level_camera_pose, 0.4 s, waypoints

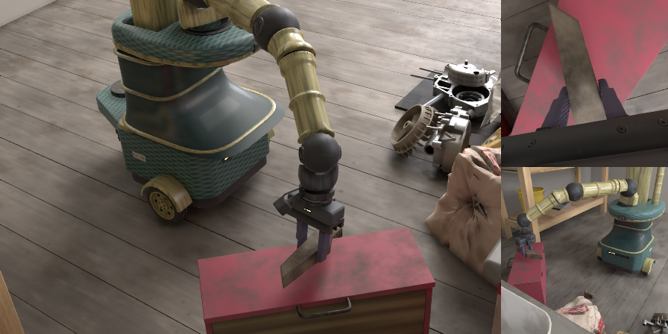R 40 1009 1124, -11 99 -12, -74 0 68, 41. Camera 1330, -5 58 82, 100 8 0
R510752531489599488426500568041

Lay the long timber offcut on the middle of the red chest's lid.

R510758527489599487426501567031
